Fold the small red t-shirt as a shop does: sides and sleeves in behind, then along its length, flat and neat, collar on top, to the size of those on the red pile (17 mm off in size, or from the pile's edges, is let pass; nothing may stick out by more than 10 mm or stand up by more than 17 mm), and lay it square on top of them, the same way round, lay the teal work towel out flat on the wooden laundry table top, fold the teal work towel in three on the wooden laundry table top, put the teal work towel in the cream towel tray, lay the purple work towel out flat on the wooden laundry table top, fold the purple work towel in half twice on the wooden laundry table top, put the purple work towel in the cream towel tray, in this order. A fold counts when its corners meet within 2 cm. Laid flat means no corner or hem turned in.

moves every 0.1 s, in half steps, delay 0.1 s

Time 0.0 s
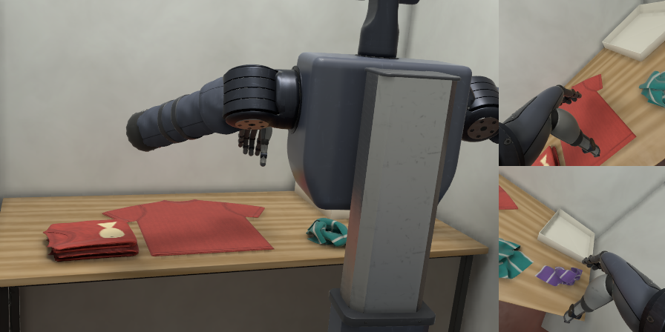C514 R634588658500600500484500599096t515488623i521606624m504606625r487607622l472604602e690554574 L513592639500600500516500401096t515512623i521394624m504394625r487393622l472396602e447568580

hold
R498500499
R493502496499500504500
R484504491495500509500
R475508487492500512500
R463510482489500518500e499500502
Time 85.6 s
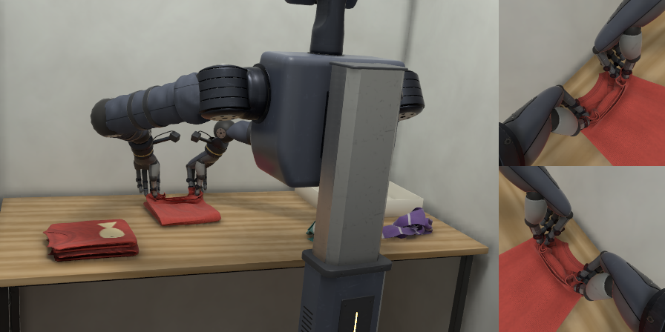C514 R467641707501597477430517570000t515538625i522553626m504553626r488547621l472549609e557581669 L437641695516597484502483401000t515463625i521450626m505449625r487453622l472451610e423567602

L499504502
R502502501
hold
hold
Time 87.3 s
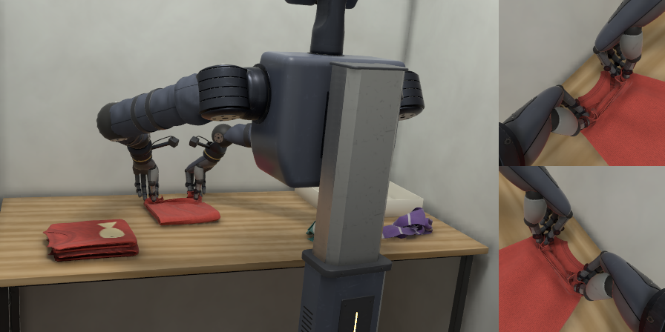C514 R466644709501598478430516570000t515538625i522553626m504553626r488548622l472551609e555579669 L436644697516597484502484401000t515463625i521449626m505448625r487452622l472449610e425569605

R496500505503500503500t500479499i499523500m500516499r499529501l501525500e505490505 L498500506506500500500t500521500i500478500m500481500r499473501l500476500
R498498508505500505500t500480500i500520499m500515500r500519499 L498500506508500500500t500519500i500481499m500485500r501484499
R496498505506500508500t500490500l502509499 L498500508508500500500t500509500m500490500r502494498l501492499
R498500508508500508500i500503499m500505500 L498498508510500501500l501496499
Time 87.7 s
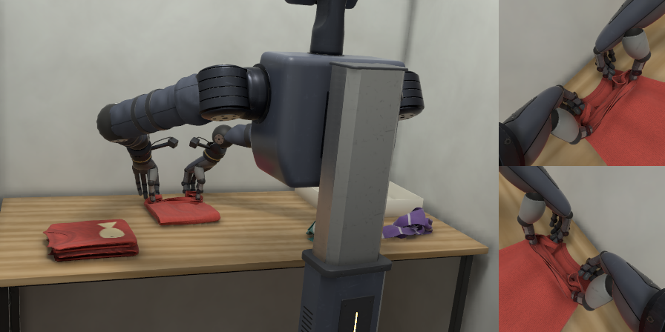C514 R465644710497598481430511570041t515519624i521575626m504573625r487577622l472576610e556578670 L435644698516598489502488401040t515482625i521426626m504427626r487424623l471425610e425570604

R495500509508500508500 L497498510515500500500
R495502509510500509500 L495500509515500500500m500499500
R495502509509500511500 L495502509514500502500
R495502511509500511500 L495502511514500502500
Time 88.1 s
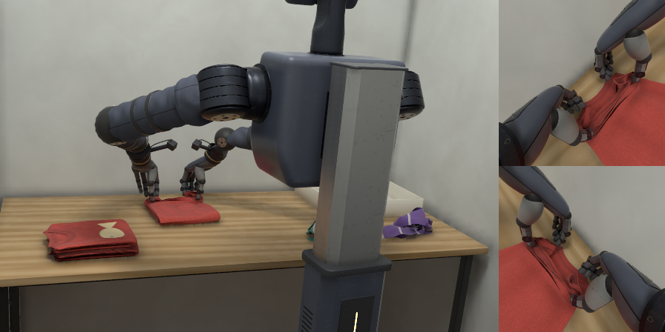C514 R464644713491599488429502571045t515517624i521577625m504576625r487577622l473578610e559580670 L435644701516599498502498400044t515483625i521423626m504424625r487423622l472422609e424571601

R494502513509500511500 L496502514515500500500
R494502513510500509500 L496502514515500500500
R494502513510500509500 L497504512513500499500
R492502512509500511500 L496502514515500500500
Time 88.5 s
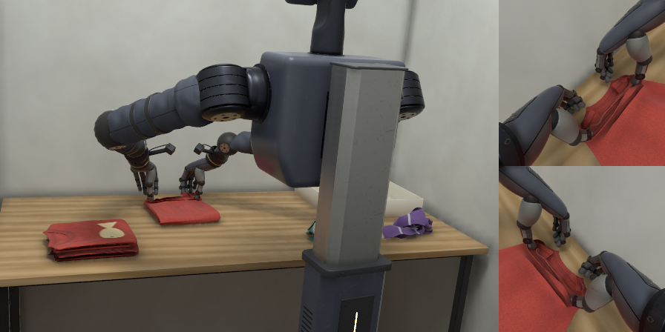C514 R463644716484599495429492570045t515517624i521576625m504576625r487577622l473578610e560582670 L434644704515598509502509400044t515483625i521423626m504424625r487423622l472422609e425574600

R493504511509500511500 L496502514515500500500
R495502511508500508500 L495504511512500501500
R495502511507500506500 L495502511510500501500
R493502511507500506500 L497502512508500500500
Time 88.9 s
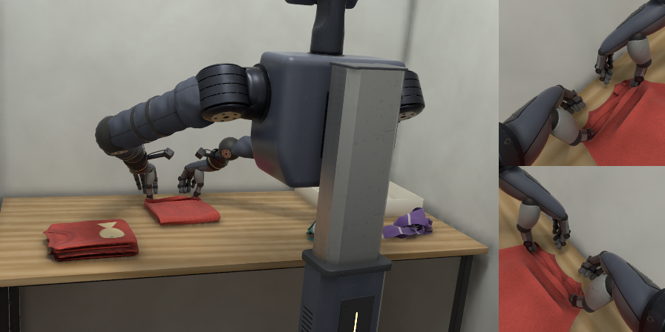C514 R461645718477597501430483570045t515517624i521576625m504576625r487577622l473578610e560583669 L433645707515597517502517401045t515483625i521423626m504424625r487423622l472422609e426576600

R494502509 L497504510
R498502508501502502500 L497502510502500501500
R498502508 L500502508
R499502504
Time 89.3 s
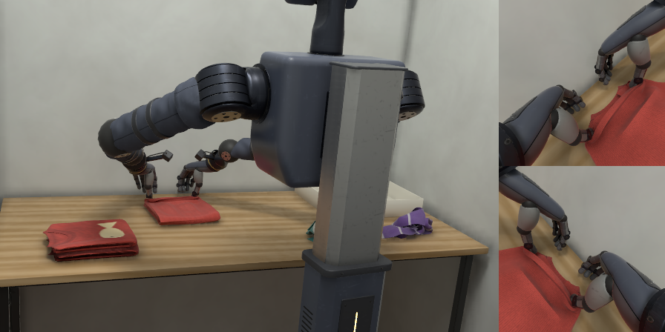C514 R460645720474597504431479569045t515517624i521576625m504576625r487577622l473578610e559583668 L432645709515597521502521402045t515483625i521423626m504424625r487423622l472422609e428578601

L500500500
hold
Lt499499499
hold
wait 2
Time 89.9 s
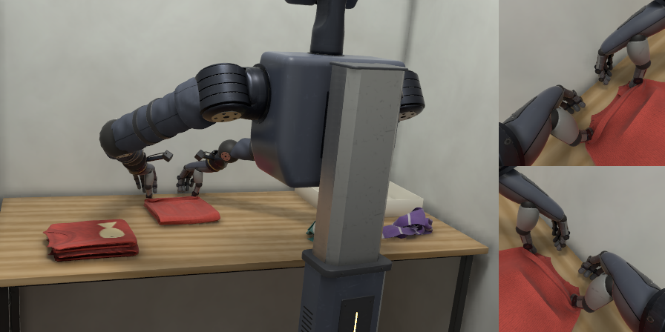C514 R460646721474597504431479570045t515517624i521576625m504576625r487577622l473578610e558583668 L432646710515597521502521402044t515482624i521423626m504424625r487423622l472422609e428578601

hold
hold
R499494502 L499494502
R499486504499500498500 L499486504498500499500
R499472504497500495500 L498474506496500501500
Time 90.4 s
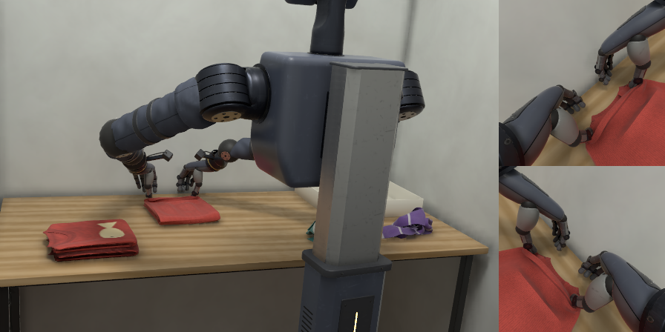C514 R460644721475597503431480570045t515517624i521576625m504576625r487577622l473578610e558582668 L432644710515597520502520402044t515482624i521423626m504424625r487423622l472422609e427577601

R501462502496500493500 L499466504494500500500e489470509
R513458499496500491500e517474523 L497462495491500502500t500500501
R524458496496500491500 L493462486491498504500
R534462490497500489500 L494464478490500506500
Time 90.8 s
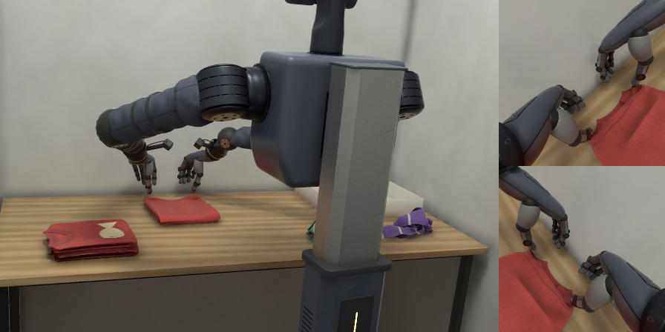C514 R462636721481598501430486570045t515517624i521576625m504576625r487577622l473578610e561578673 L431637709514598515502515401044t514482625i521423626m504424625r487423622l472422609e424571602

R537466487497500489500 L491464473490500506500
R537472485497500489500 L489470470490500506500
R537478487499502487500 L489474470490500508500
R539480486501500488500 L490478468491500510500
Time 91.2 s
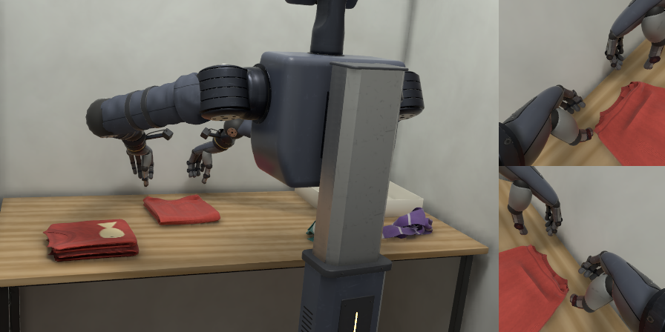C514 R469630718488599500430492571045t515517624i521576625m504576625r487577622l473578610e568576676 L429631703509599509502509400044t514482625i521423626m504424625r487423622l472422609e420566598

R542482484501500488500 L489482466491500510500
R542486484499500487500 L489484464492500508500
R538490483499500489500 L491488464492500506500
R530496488500500492500 L493492473495500505500
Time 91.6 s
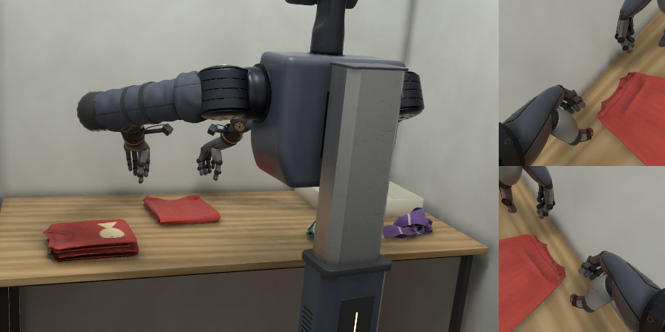C514 R479627715498600500429498571045t515517624i521576625m504576625r487577622l473578610e577574679 L426627695502600502502502400044t514482625i521423626m504424625r487423622l472422609e415561592

R519498491 L496496484497500503500
R509500496 L498498491
hold
R500500500
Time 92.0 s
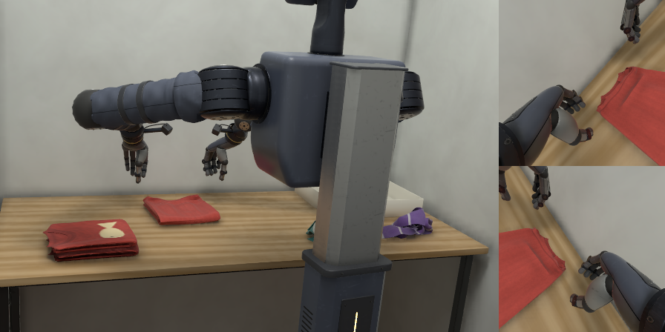C514 R482626713500600501429499571045t515517624i521576625m504576625r487577622l473578610e579574680 L425626692500600501502501400044t514482625i521423626m504424625r487423622l472422609e414560590

hold
Rt500496500i500504500m500504500r500504500l500505500 L500500500t501503500i500497500m500497500r500497500l500497500
R495500496500502500500t500488500i500512500m500512500r500512500l500510500 L497498497
R490500491500506500500t500480500i500520500m500520500r501519500l500515497 L492496492i500498500l500497500
R480500482500510500500t500476499i500524499m500525500r500524499l500515495 L482492483499502502500
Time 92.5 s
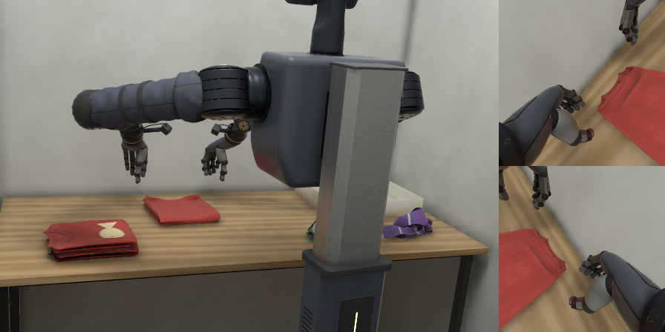C514 R481626713500600500431499572068t515505625i521589625m504588626r487589622l472590609e578575679 L425626692500600501502501400049t515485625i521421626m504421626r487420622l472419609e414560590

R473500476500514500500t500482498i500517499l500511495e469500494 L474488472499504502500
R467502470500518500500r500510499l500509496e461498491 L466486464500506500500
R465502468500520500500l499507497 L462484457501506498500
R465504468500522500500l499507496 L463484453500506500500
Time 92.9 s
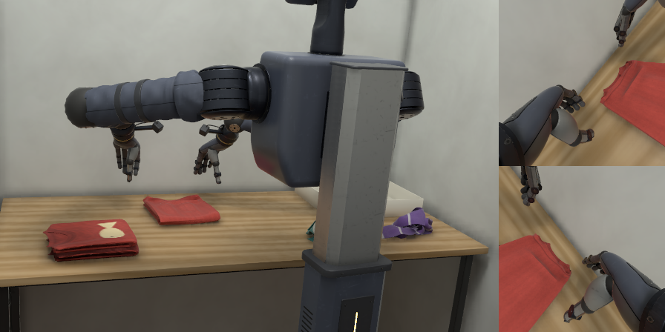C514 R475627708499600500439499579096t515488623i521606624m504606625r487606621l473599605e572575678 L419624686500600501499501400049t515485625i521421626m504421626r487420622l472418609e412558585

R465504468500522500500 L466484449500506500500
R467506468501520498500 L472484449498508499500e486480451
R471506469501520498500 L474486450498508499500
R475506470500522500500 L480486451500506500500
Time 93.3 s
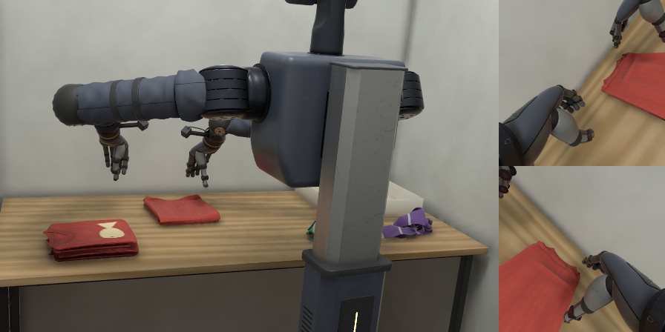C514 R468628701500600500452500588096t515488623i521606624m504606625r487607621l473602604e562576674 L412620675500600500493500400049t515485625i521421626m504421626r487420622l472418609e409555574

R475508470500522500500 L484490450500506500500
R477510471502520501500e460494481 L489490449501506498500
R479512471502520501500e461484485 L493492448502506499500
R480516474500522500500e461484483 L498492448506506500500
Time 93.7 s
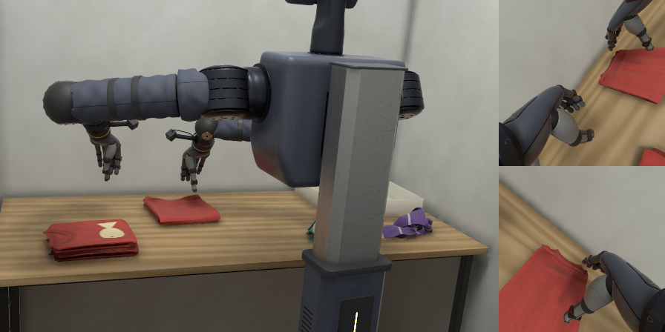C514 R462630694500600501469499595096t515488623i521606624m504606625r487607621l473602604e551576668 L408618662500600502488502401049t515485625i521421626m504421626r487420622l472418609e407552561

R482522474500522500500e460490479 L500492446509506498500
R487526478500518500500e467498477 L503492445511506497500
R489526480500516500500 L505494443511506497500
R493520486500512500500 L508494440511506499500
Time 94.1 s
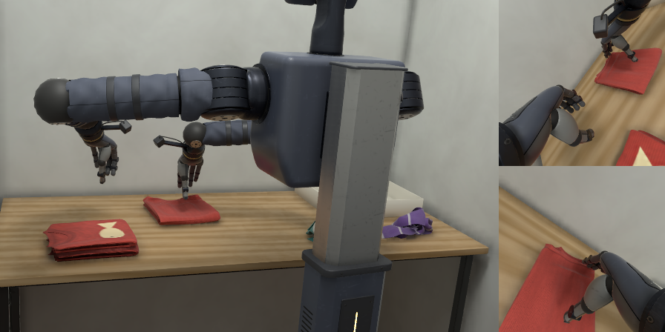C514 R459636689500600501483499599096t515488623i521606624m504606625r487607621l473602604e544575663 L409616651502600509484510402049t515485625i521421626m504421626r487420622l472418609e407549547

R498516491502506501500 L510496441509506498500
R501520498 L510496449509504498500
R500528500500502500500 L509498459507504498500
R500530500 L507500473504502499500
